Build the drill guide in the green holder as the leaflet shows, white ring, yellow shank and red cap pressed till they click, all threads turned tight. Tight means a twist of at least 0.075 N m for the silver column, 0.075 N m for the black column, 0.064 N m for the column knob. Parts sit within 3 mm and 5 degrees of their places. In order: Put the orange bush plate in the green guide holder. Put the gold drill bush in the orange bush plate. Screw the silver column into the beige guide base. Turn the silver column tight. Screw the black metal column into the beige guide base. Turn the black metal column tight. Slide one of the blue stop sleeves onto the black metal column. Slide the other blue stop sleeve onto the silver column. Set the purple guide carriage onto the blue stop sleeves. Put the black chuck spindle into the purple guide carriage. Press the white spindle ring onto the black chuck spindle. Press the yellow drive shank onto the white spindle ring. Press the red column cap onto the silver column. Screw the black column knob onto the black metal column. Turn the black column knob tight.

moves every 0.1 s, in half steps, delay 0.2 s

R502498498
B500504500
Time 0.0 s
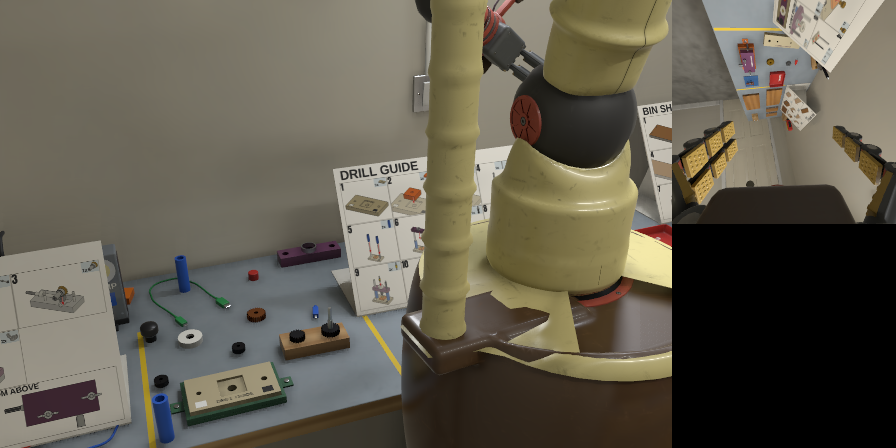C526 R582579529565559548453481586132e559457433

B501514500
B502526500
B503538500
B504547499
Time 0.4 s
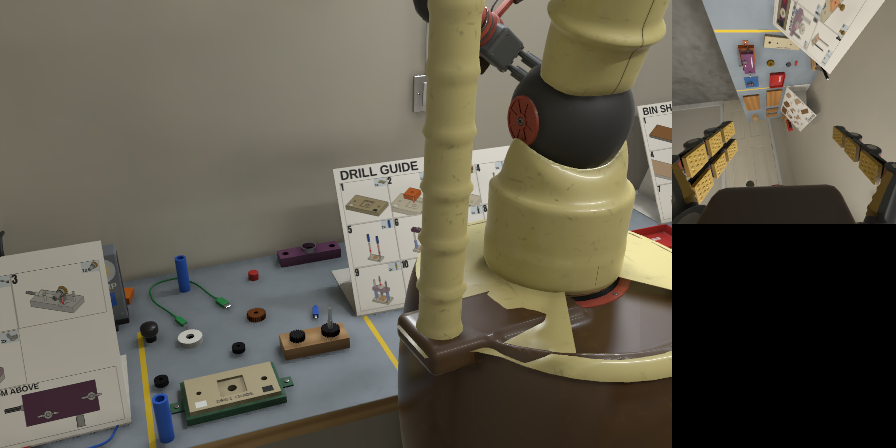C526 R580579528565560548453481586132e557457433

B504552499
B504553500
B504551500
B503545499
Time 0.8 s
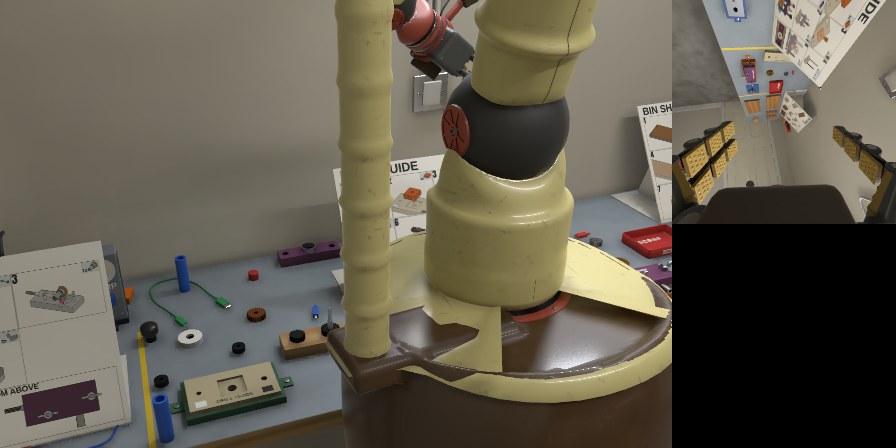C526 R558579521565559548453481586132e539457427

B502535499
B502522500
hold
hold
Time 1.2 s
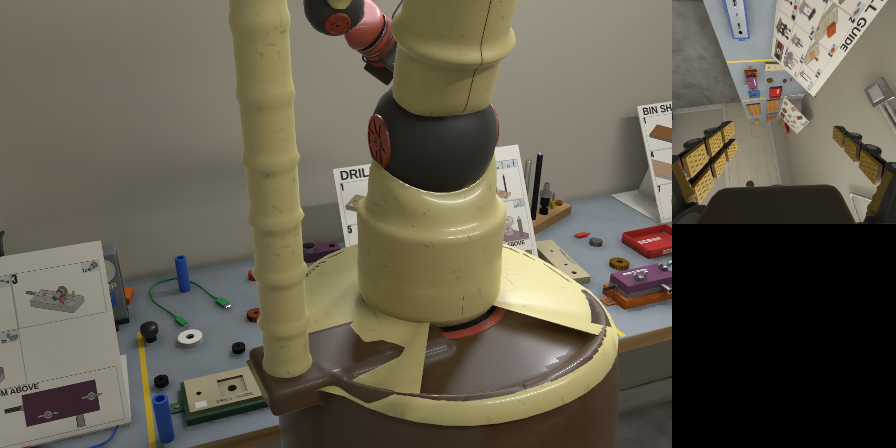C526 R542579515565559548454481587132e522457421

hold
hold
hold
hold
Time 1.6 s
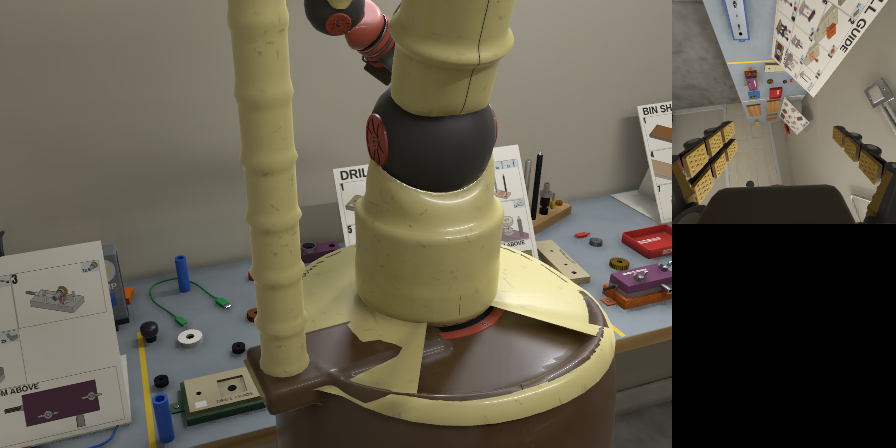C526 R543579516565559548454481587132e519457420

hold
hold
hold
R504496498500500500460
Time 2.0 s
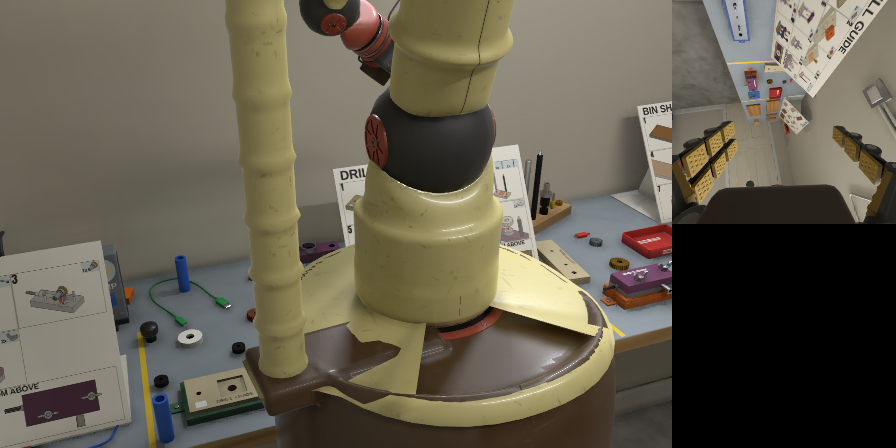C526 R541579515565559548453481587132e519457420

R502486498500500500460
R496476500500500504460
R470476504497500516500
R443482509492498530500
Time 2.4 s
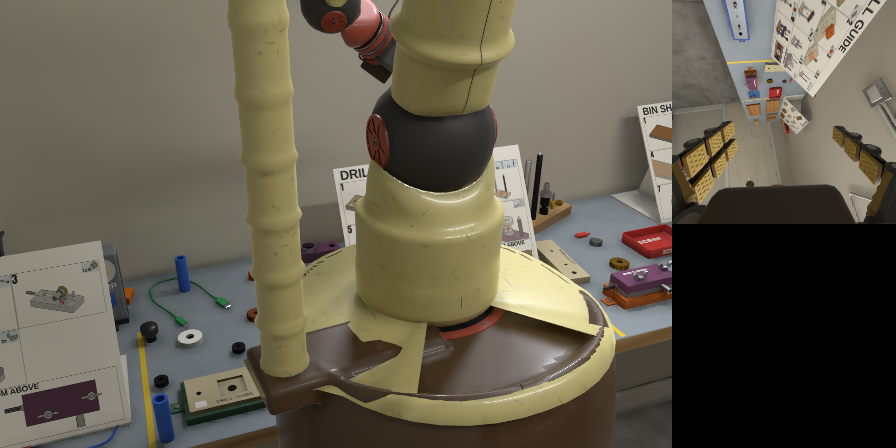C526 R542578516565559548453481587132e519457419

R427488514492496538460
R423494516492498540460
R421496516490498540460
R419494518490496540460
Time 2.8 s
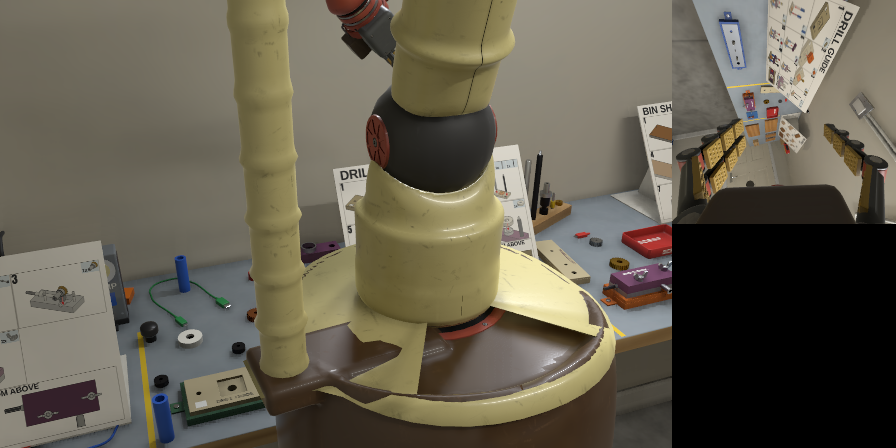C526 R529575518550573546457475587109e521454414

R415492518490496542467
R411492518490498542500
R405492519490498542500
R399492521490498540500
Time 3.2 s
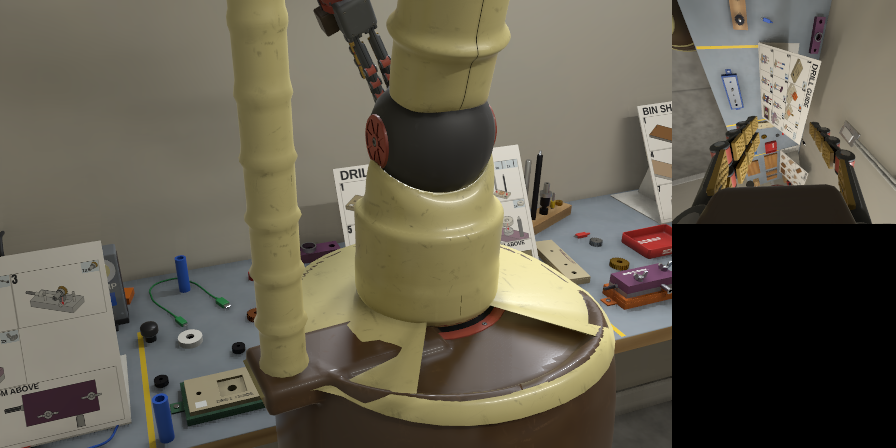C526 R511574521527588540463471588072e522452414

R393490523490500538500
R389492522490502536500
R389492520492502532500
R389490520495502528500
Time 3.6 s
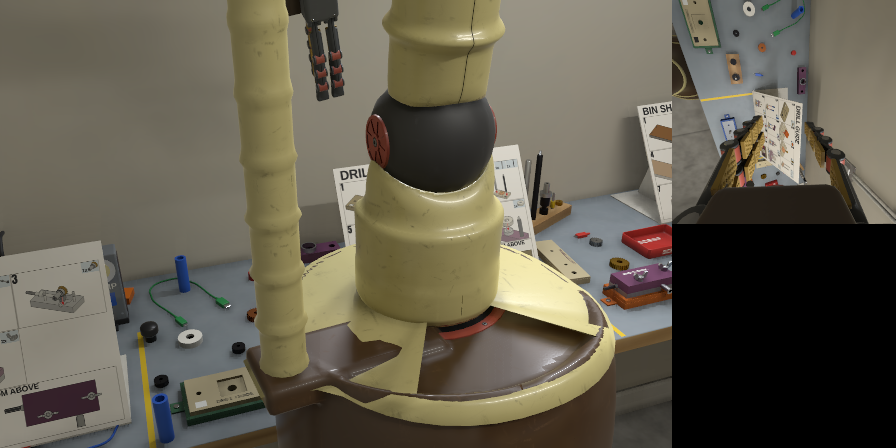C526 R489572526503594534472468591062e519451419

R389490520497502522500
R389490522497504518500
R389490522497504514500
R391490522497504512500
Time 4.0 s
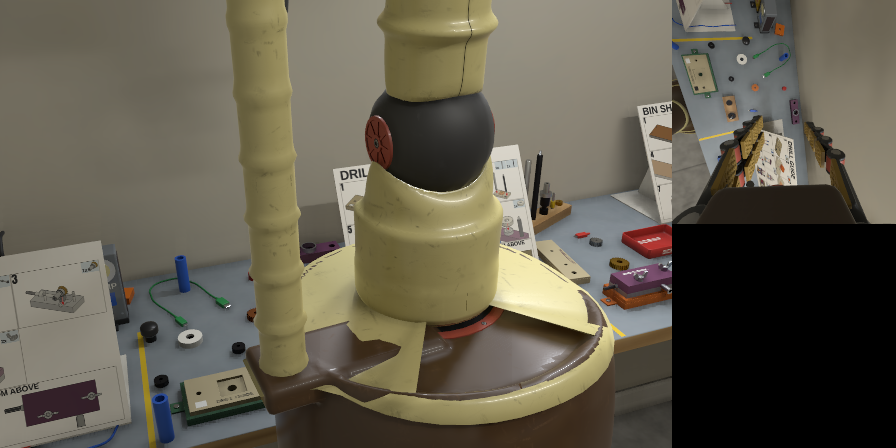C526 R465571531488595530479468592062e515452428

R391490520497504510500
R391490520497506510500
R391490522499506510500
R391490522497506510500
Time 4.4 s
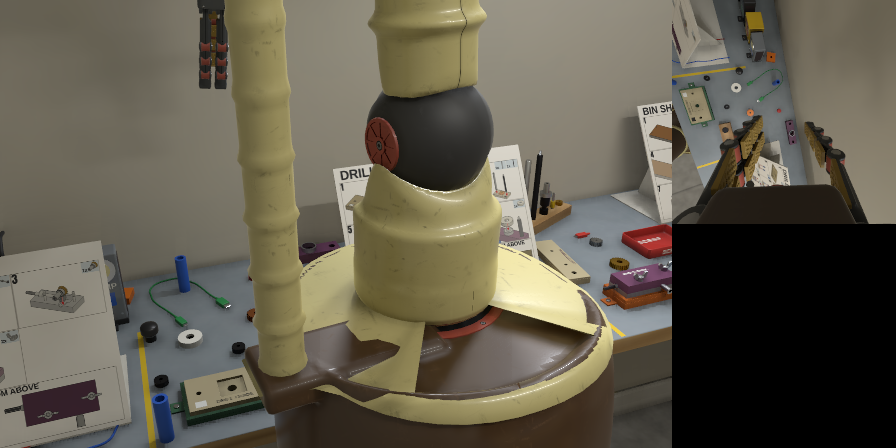C526 R441569536483594528485469594062e506455437

R393490521494506506500
R393492521490506501500
R393492523484504495500
R395492523478504491500
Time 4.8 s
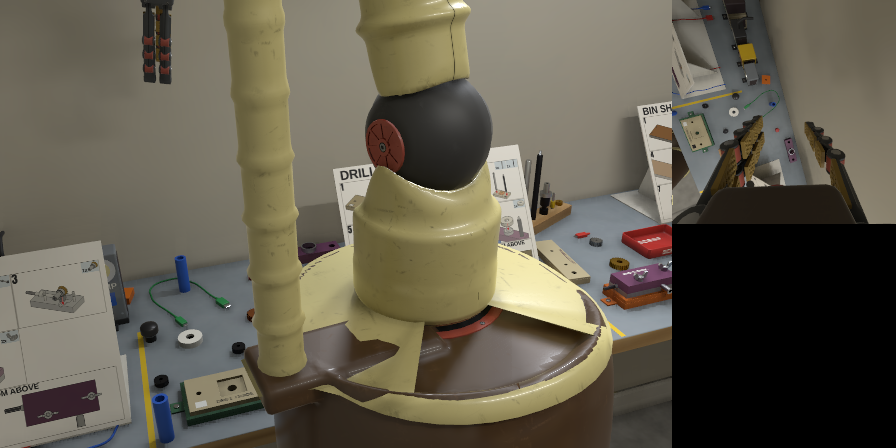C526 R417568541481595526491472596062e494460446

R405492519477506489500
R419492516477506487500
R429494510479504487500
R439502509481504487500
